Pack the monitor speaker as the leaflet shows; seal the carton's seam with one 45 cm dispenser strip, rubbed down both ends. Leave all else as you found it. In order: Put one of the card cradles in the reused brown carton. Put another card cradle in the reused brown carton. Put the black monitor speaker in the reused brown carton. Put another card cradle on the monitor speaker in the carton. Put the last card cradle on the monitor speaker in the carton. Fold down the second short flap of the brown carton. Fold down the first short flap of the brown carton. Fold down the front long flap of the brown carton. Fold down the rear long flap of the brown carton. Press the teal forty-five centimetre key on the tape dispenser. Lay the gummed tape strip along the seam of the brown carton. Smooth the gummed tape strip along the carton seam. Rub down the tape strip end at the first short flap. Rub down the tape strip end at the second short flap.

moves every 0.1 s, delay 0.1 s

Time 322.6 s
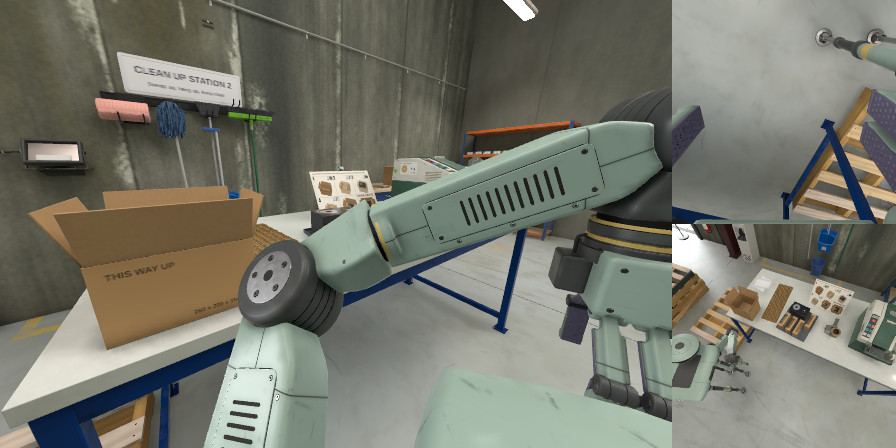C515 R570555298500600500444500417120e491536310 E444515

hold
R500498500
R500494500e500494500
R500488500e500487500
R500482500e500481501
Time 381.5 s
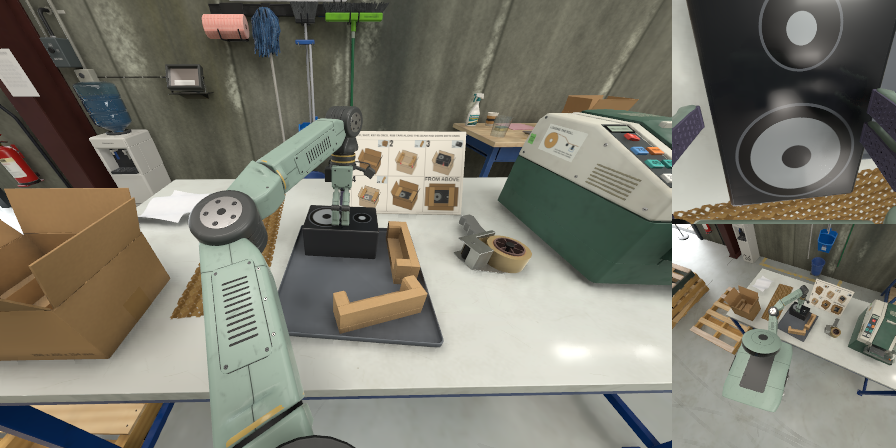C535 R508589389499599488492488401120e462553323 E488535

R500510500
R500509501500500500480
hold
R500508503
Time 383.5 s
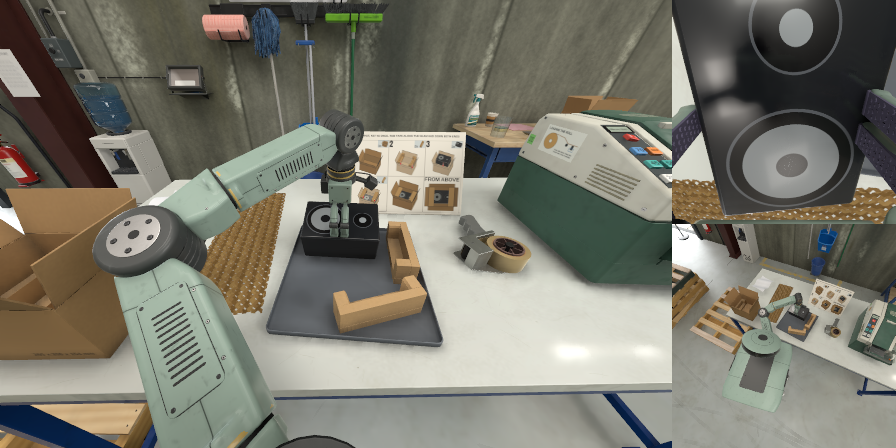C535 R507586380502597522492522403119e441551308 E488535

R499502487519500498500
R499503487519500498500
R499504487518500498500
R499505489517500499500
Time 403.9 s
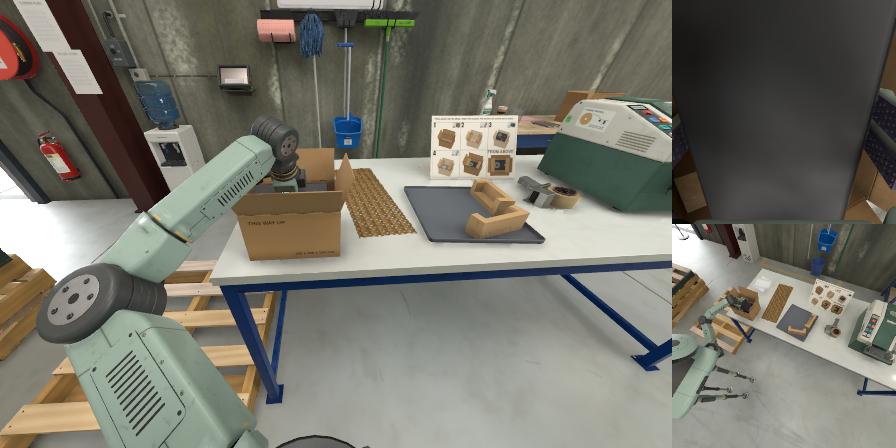C535 R472582394497588547494453588118e427566298 E488535

R501502492485500499500
R501498490485500499500e513484510
R501494490487500499500e512478506
R501491492489500499500e512480506
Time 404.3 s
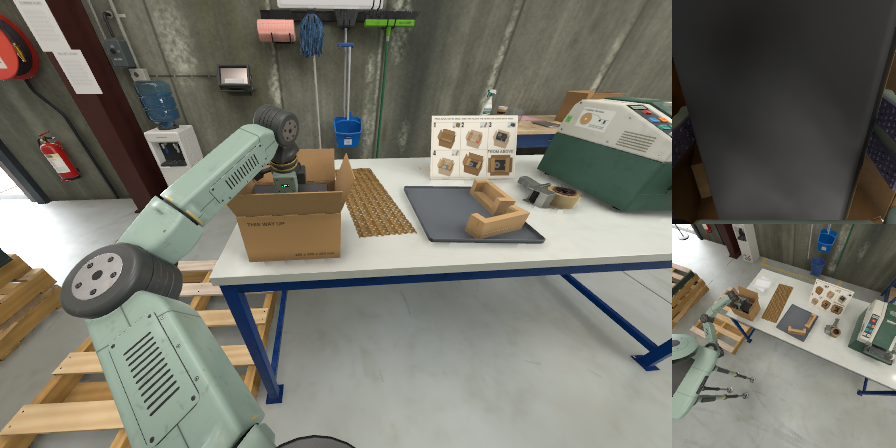C535 R472584392498596529493471596118e432562303 E488535

R500491495490500500500e513483507
R500493499492500500500e513485507
R500496504498500500500e507488502
R499499507503500500500e500493497
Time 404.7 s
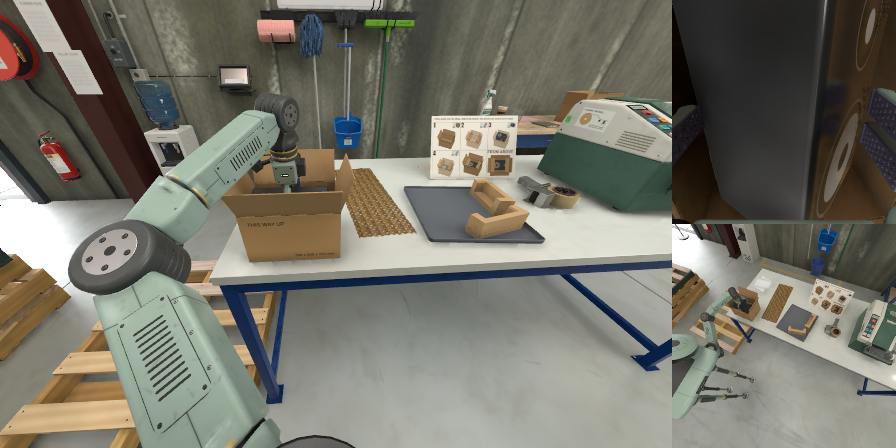C535 R472580391499599515493485599120e437554305 E488535

R499502508506500501500
R499508509506500501500
R499512510506500500500
R499511509506500500500
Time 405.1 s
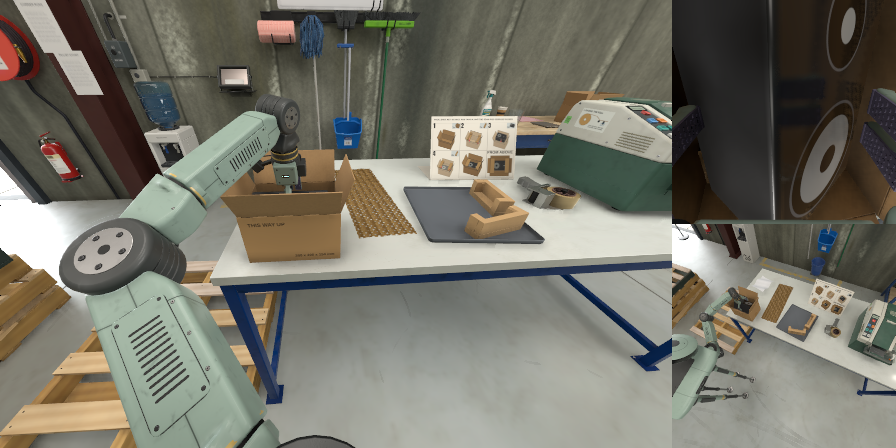C535 R472581393498598521494479598120e437553304 E488535

R499508507505500500500
R499506507504500500500
R499506507503500500500
R499509508
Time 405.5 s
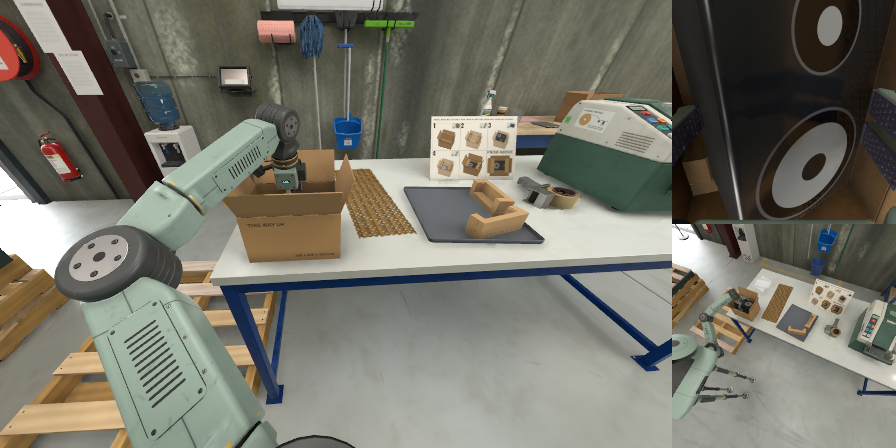C535 R472583395499596526494474596120e435555304 E488535

R499509507
hold
hold
hold
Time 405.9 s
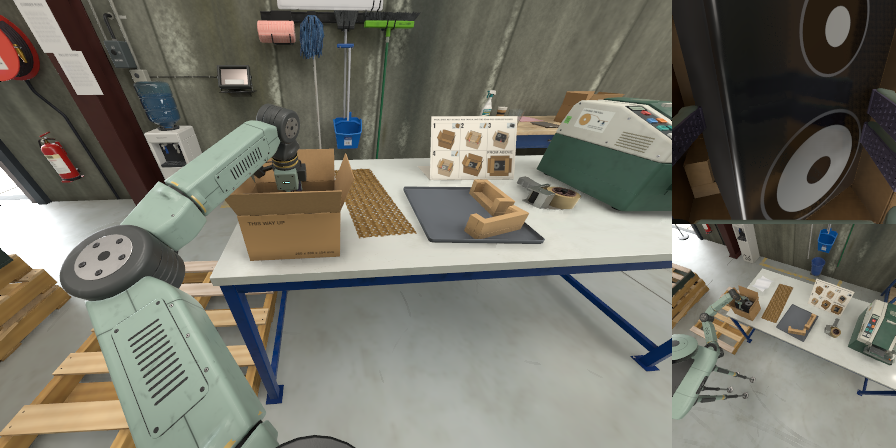C535 R472584396498597526494474596120e435556304 E488535

R500501501501500500500
R500495499500500500500
R500487497499500500500
R500477494499500500500
R501468495498500500500
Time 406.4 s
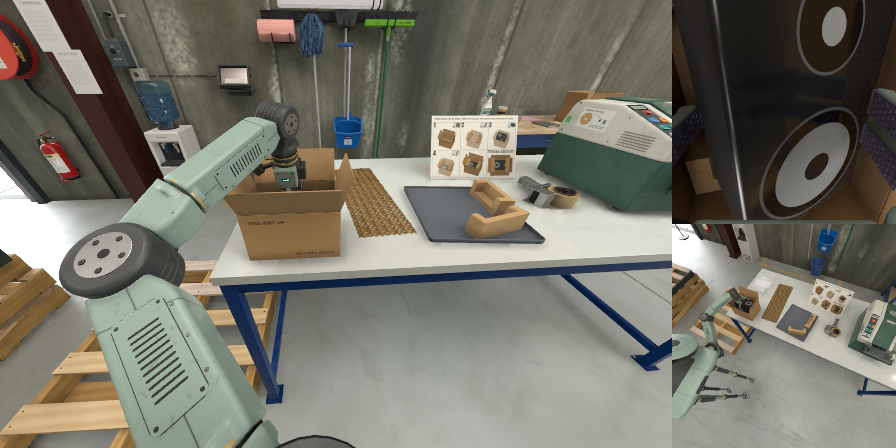C535 R472582396499597525493475597120e436554304 E488535

R501460496497500500480
R501454494
R501452489
R501454481501500500500
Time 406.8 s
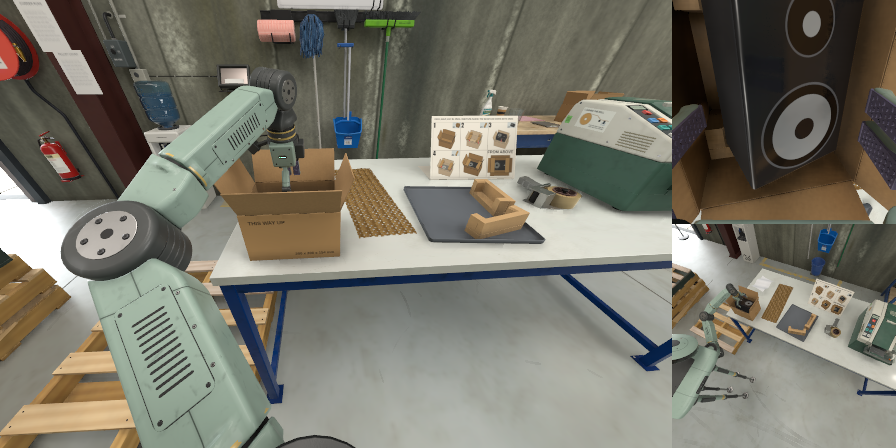C535 R472566393499598522493478597115e441546305 E488535

R502455474
R502461465501500500500
R502469460502500500500
R502484460e483496475
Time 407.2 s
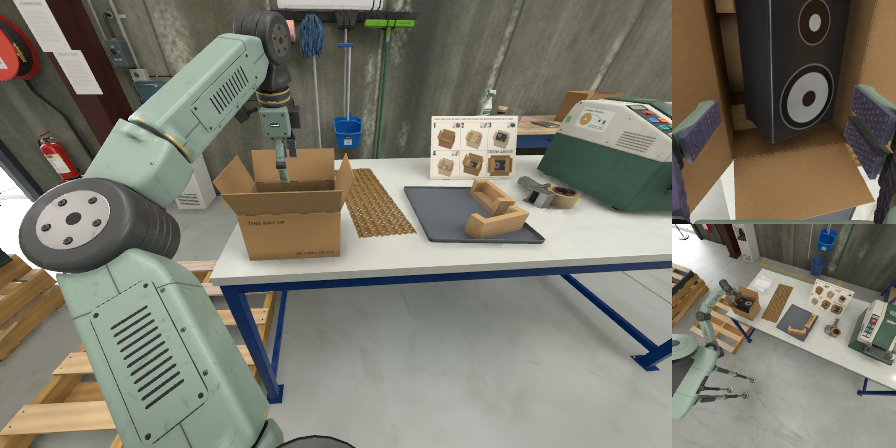C535 R473548383499597523493477597100e442537299 E488535

R502498465e482503479
R501513482e486509489
R500523500
R499523517
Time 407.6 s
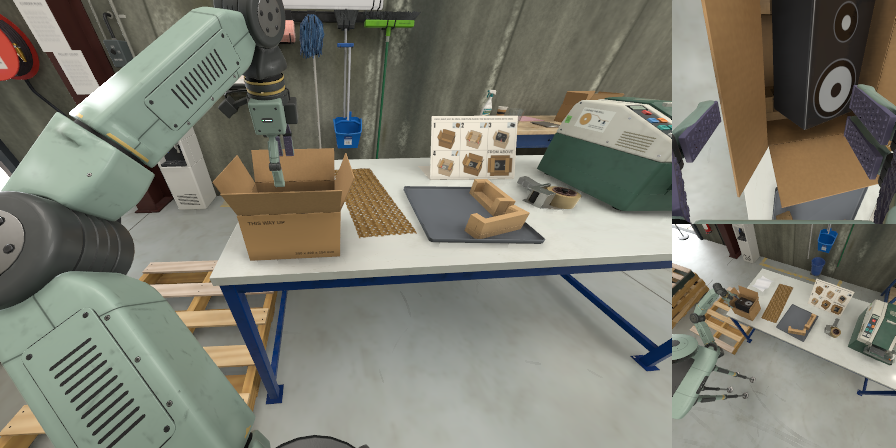C535 R474545370499597526493474596100e435536290 E488535

R499519524498500500500
R498524522498500500500
R498535519498500500500
R498539517
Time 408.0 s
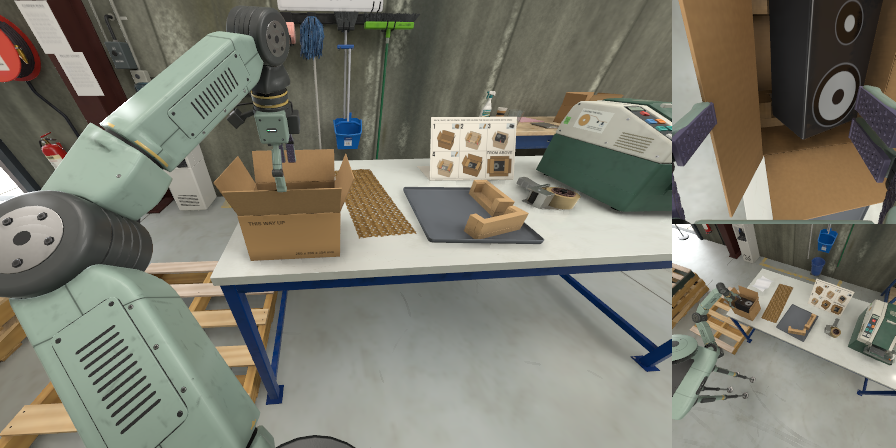C535 R473551376499598520494480598108e438538296 E488535

R499534512502500500500
R500515504502500500500
hold
hold
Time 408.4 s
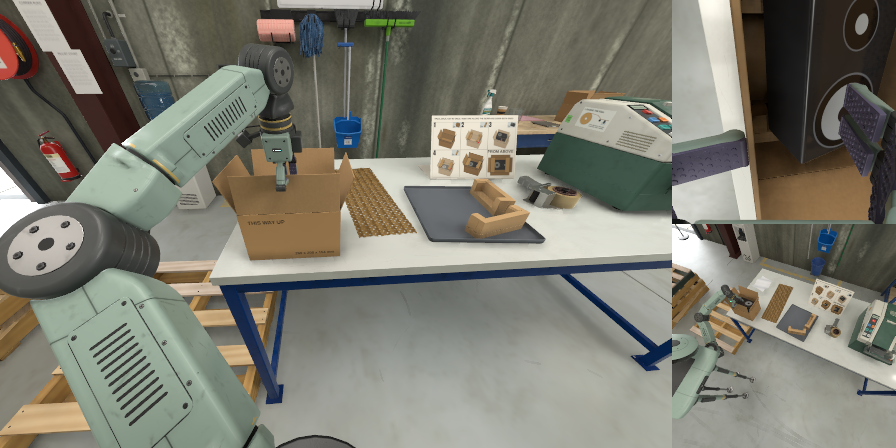C535 R473561379499598518494482598092e436543297 E488535

hold
R500500500
hold
R500501500
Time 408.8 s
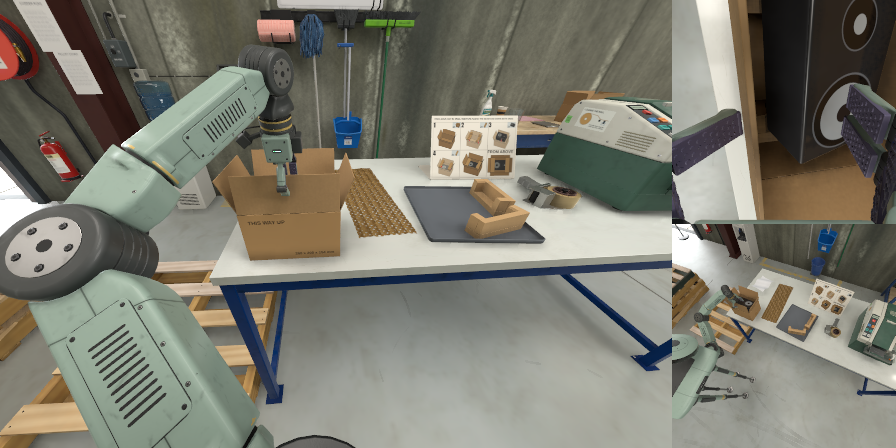C535 R473562379499598519494481598096e436543297 E488535

R500502501
hold
hold
hold
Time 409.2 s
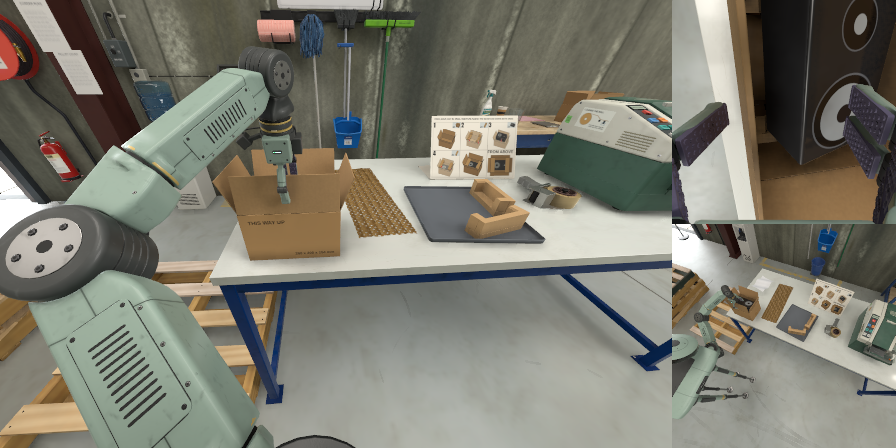C535 R473562379499598519494481598099e436543297 E488535

R500506499499500500481
R500512498498500500479
R500517498496500499500
R501518498496500499500
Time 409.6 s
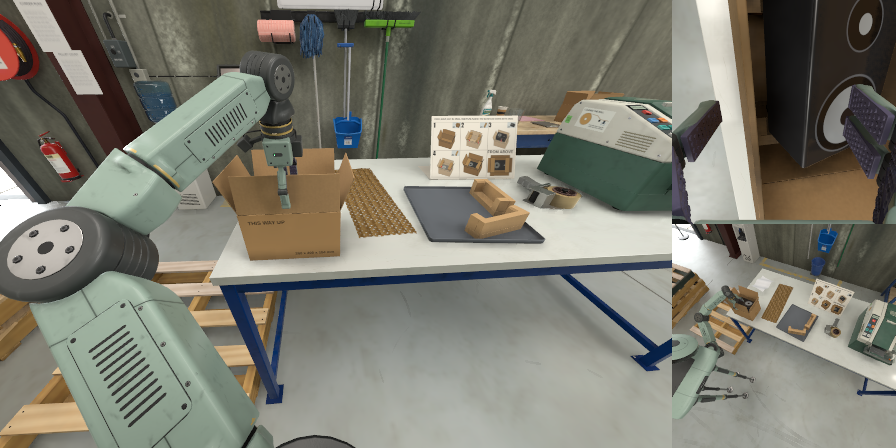C535 R473564379499598518494482598096e435544297 E488535

R501517499
R500514499
R499512500
R500510500500500500478
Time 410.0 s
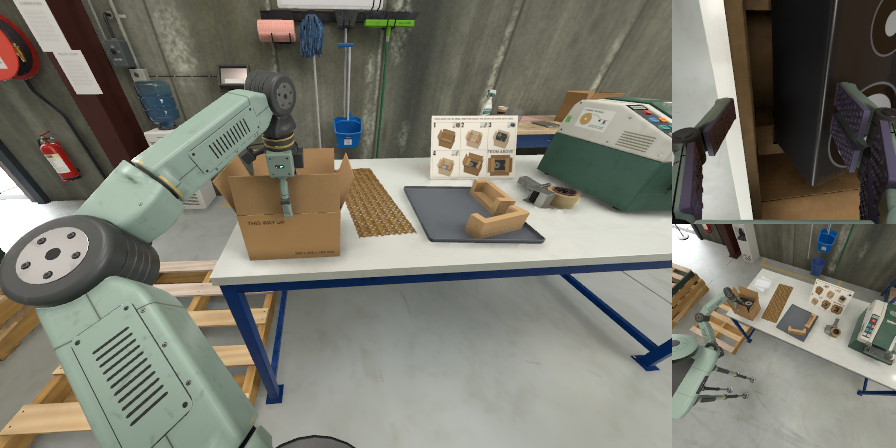C535 R473571378499599514493486599079e434547297 E488535

R500508499501500500500e496507500
R500508497501500500472
R500509495501500500500
R501509492499500500475
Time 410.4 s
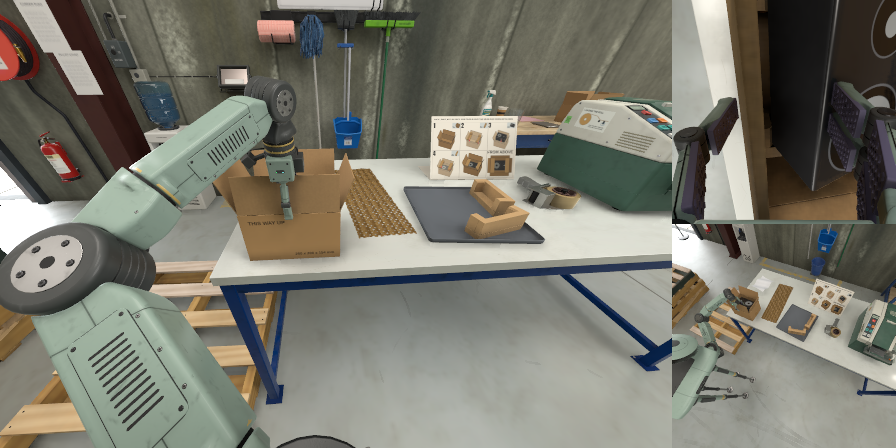C535 R473572379499598518493482598075e432549296 E488535

R501510492499500500500
R500510493499500500500
R500511494
hold
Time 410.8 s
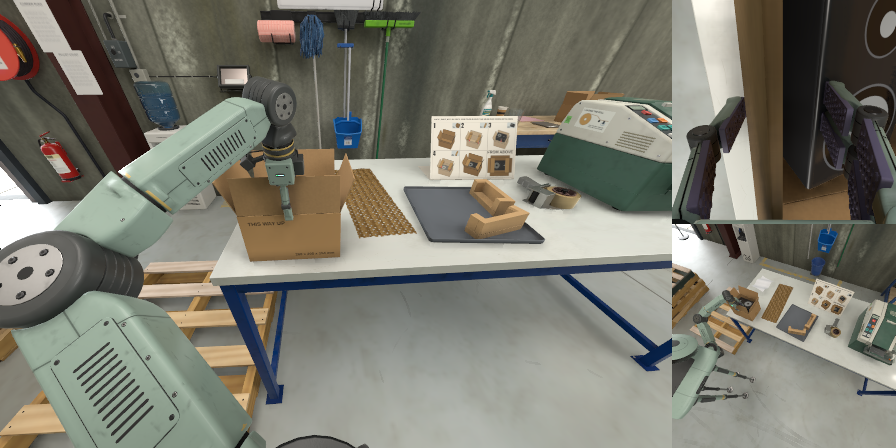C535 R474573376498598522493478597054e430550293 E488535

hold
hold
R499508501500500500527
R500503501
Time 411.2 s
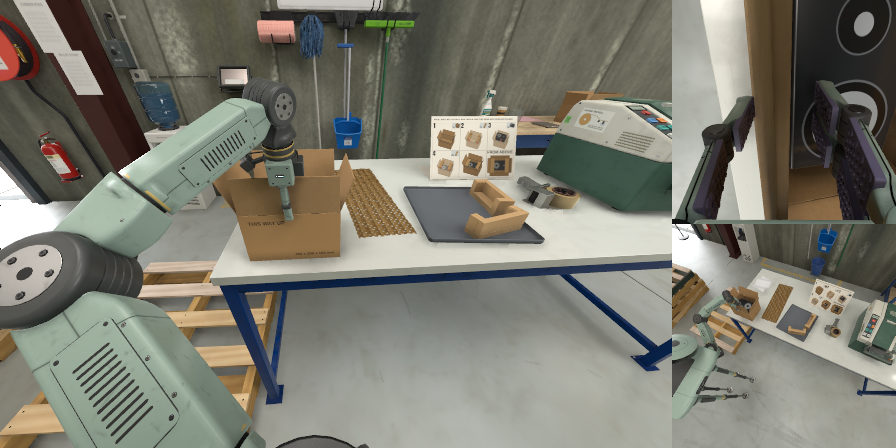C535 R474573375498598520493480598048e430550294 E488535

R500497500
R500485498
R500472495501500499500
R500461493
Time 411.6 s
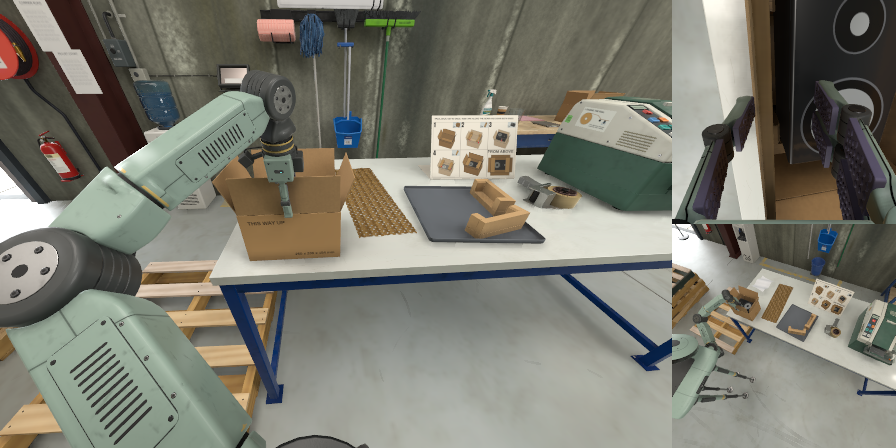C535 R474569374499598520493480598048e431548293 E488535

R500456493501500500500
R501457493501500500500
R501460493
R500471495501500500500
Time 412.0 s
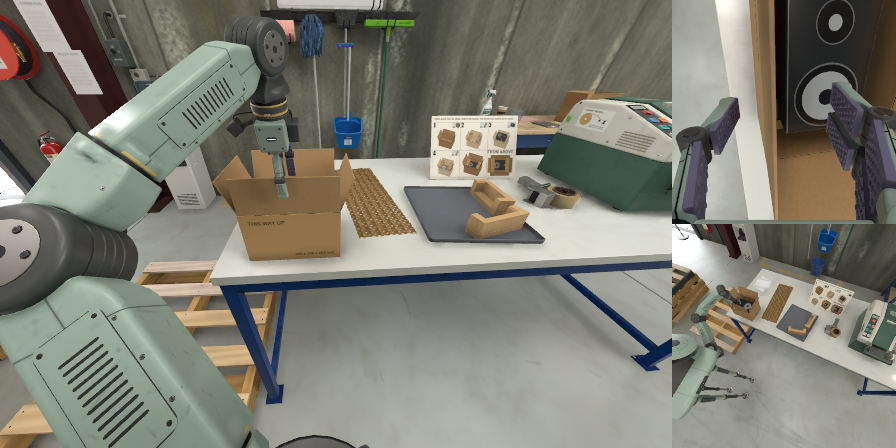C535 R474552371499598522493479597075e434540292 E488535

R500482497
R500492499
hold
hold
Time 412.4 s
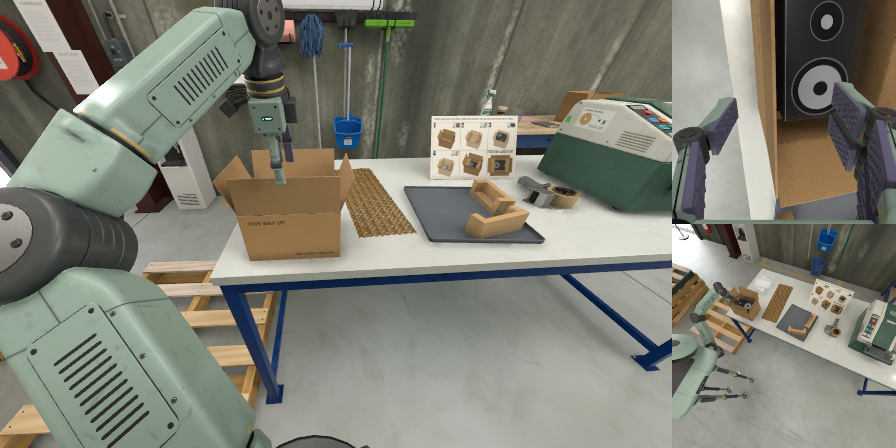C535 R474545370500597522493478597075e437535291 E488535

hold
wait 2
B500496496
B500491490
B500484483
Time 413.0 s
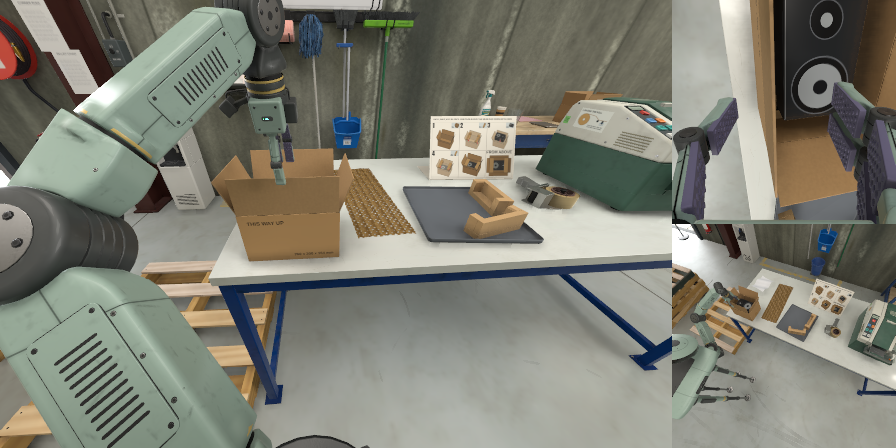C535 R474545370500597522493478597075e437535291 E488535

B500477476
B500471470
B500466464
B500462460
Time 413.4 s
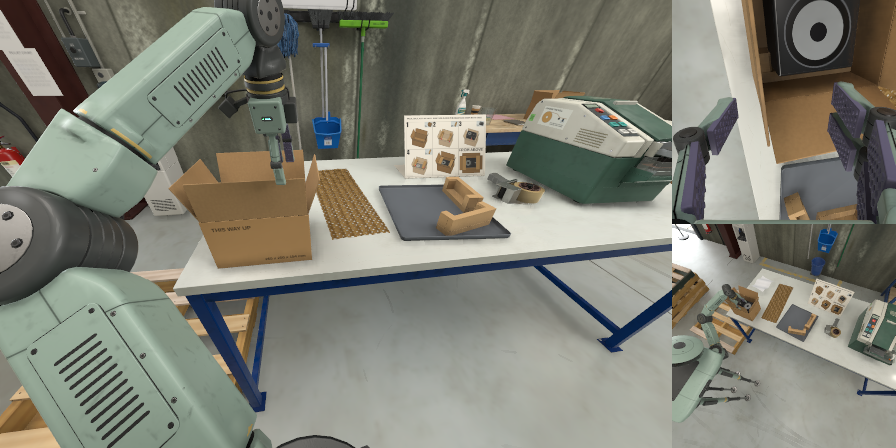C535 R474545370500597522493478597075e434535290 E488535

B499459456
B499457455
B499456454
B499457454
